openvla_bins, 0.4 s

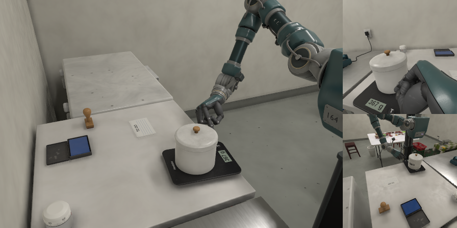R 138 51 915, 8 93 -36, -91 -8 -42, 0, tips 21 44 80, 17 48 124, 6 44 75, -10 40 66, -22 39 60. Camera 581, 0 -87 -50

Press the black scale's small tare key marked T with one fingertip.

143 154 134 140 119 134 1 128 128 128 128 128 128 128 128 128 128 128 128 128 128 128
